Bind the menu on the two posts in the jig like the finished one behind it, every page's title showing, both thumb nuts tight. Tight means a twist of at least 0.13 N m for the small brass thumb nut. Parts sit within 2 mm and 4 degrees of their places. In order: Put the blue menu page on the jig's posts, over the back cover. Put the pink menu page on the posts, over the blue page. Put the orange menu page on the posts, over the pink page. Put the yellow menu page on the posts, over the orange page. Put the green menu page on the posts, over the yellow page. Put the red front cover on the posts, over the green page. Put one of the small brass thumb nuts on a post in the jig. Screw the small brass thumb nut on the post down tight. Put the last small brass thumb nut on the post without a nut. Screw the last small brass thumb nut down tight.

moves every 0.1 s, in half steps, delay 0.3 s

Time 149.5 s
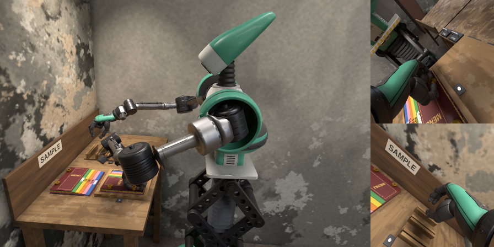C520 R395623528466594495407466487021t515529625i524565625m506565625r490540566l479539560e503594584 L456652458500600500402500520006t519468607i518439608m507455563r490457556l478459551e471585399

L500500500500444500500t500503500i500498499
L500500500500412500500t500503501i500498499
L497500499501398502500t500502500i500498500e539506428
L497500499503396501500m500500502r500501501l500501501
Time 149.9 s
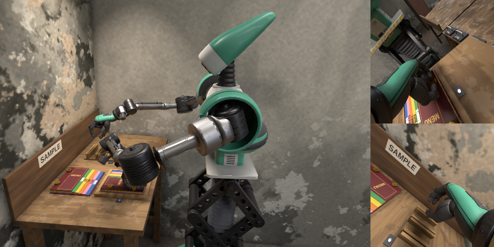C520 R395623528466594495407466487021t515529625i524565625m506565625r490540566l479539560e503594584 L456651458500600500400500499010t519471607i518436608m507455563r490457556l478459551e473586395

L497500499502394499500t499500499m500501506r500501502
L499500498502392499500r500502506l500501504e559492424
L499500498503394501500m500500506r500501504
L499500496501394502500m499500506r500503504l501501506
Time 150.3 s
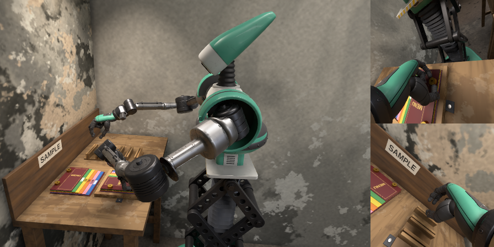C520 R395623528466594495407466487021t515529625i524565625m506565625r490540566l479539560e503594584 L455651458500600499429500430012t518473607i518435608m507456565r490458557l478459551e482587380

L499500496501398502500r500502503
L499500498503406501500m500500503r500501503l501501504
L502500499503414501500
L502498499503420501500r500500502
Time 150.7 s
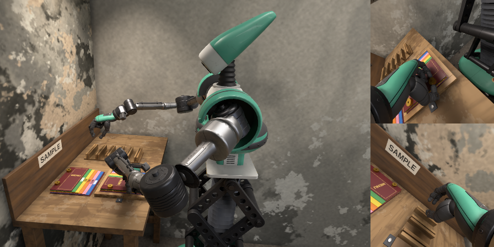C520 R395623528466594495407466487021t515529625i524565625m506565625r490540566l479539560e503593584 L454652457500600499499499400012t518472607i518434608m506456573r490461563l478461558e494584366

L502498499500420500500r500499501
L503500497500414500500r500499501
L502500499501404502500r500499501e507542515
L500498500501398502500
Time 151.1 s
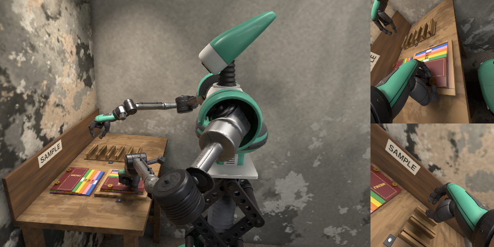C520 R395623528466594495407466487021t515529625i524565625m506565625r490540566l479539560e503593584 L455652457501600499557499418012t518472607i518434608m506456574r490461565l479461560e501585362

L500498500501394502500
L502498499500400500500
L502498499498436501500
hold
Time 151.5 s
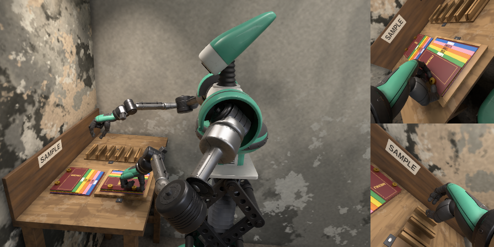C520 R395623528466594495407466487021t515529625i524565625m506565625r490540566l479539560e503594584 L455651457500600501597500477012t518472607i518434608m506456574r490460566l479461560e501596368

L502500499497496499500
hold
hold
hold
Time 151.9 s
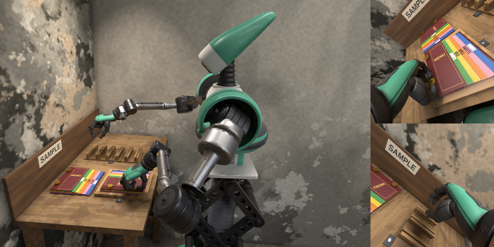C520 R395623528466594495407466487021t515529625i524565625m506565625r490540566l479539560e503594584 L455651456500600500600500506012t518472607i518434608m506456574r490460566l479461560e500603375

hold
L500502500
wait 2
L501500502
hold
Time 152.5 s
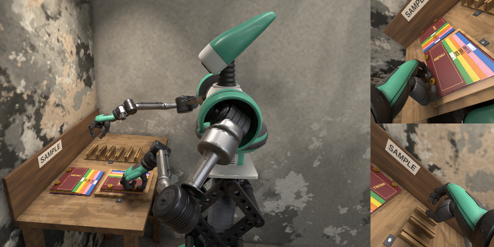C520 R395623528466594495407466487021t515529625i524565625m506565625r490540566l479539560e503594584 L455652456500600500600500505012t518472607i518434608m506456574r490460566l479461560e500603375

hold
Lt500495500i500506500
L500500500500504500500
L500500500500510500500i501506500
L498500501500520500500t500499499i501503498
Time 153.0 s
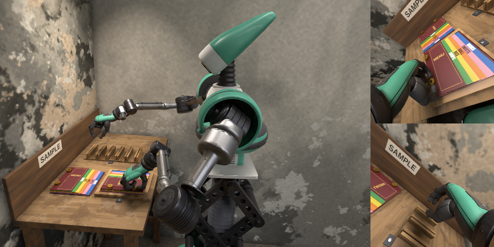C520 R395623528466594495407466487021t515529625i524565625m506565625r490540566l479539560e503594584 L455652457500600500600500505012t518472607i518435608m506456574r490460566l479461560e500603375

L498502501500554500500t501493496i502508495m500500498r500500498l500499498e508456460
L498502501500588500500t501487493i502513492m500500497r500500497l501500497
L498500501500602500500t501485493i502513492m500500497r500500497l501500497
L498502501500604500500t500484492i503515492m500500497r500500497l501500497
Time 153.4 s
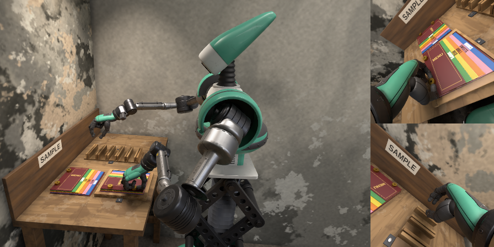C520 R395623528466594495407466487021t515529625i524565625m506565625r490540566l479539560e503594584 L455652457500600500600500492007t518470607i518439608m506456574r490460566l479461560e500599371

L498502501502596499500m500500497r500500497
L498502501502588499500m500500497r500500497l500500498
L498502501500582500500m500500497r500500497l500500498
L499502503500580500500
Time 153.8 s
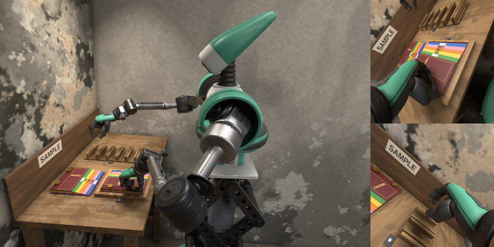C520 R396623528466594495407466487021t515529625i524565625m506565625r490540566l479539560e503593584 L455652457500600499568499427006t519469606i518439608m507456570r490460562l479461556e501586363

L499502503499584498500m500500497r500499498l500499498
L499502503499590498500
L499502504499598498500m500500497r499499498
L501502504499604498500
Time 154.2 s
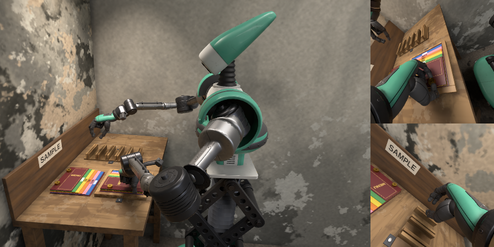C520 R396623528466594495407466487021t515529625i524565625m506565625r490540566l479539560e503594584 L455652458499600499514500401006t519469607i519439608m507456567r491460559l479461553e495582365

L501500504499606498500m500499498r500499499l500499499e438510569
L503500503499608498500
L503500503500608500500
L503500503500608500500r499499499l500499499e449494582
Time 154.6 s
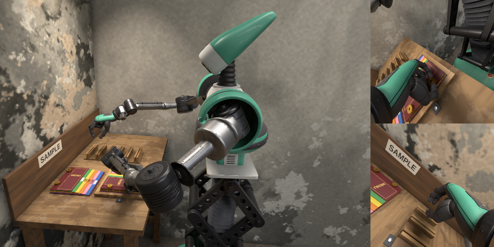C520 R395623528466594495407466487021t515529625i524565625m506565625r490540566l479539560e503594584 L455652458500600500445500417006t519469607i519439608m507456563r490459557l479460552e484585377

L503500503497606499500
L503500503497602499500
L503498501497568499500
hold
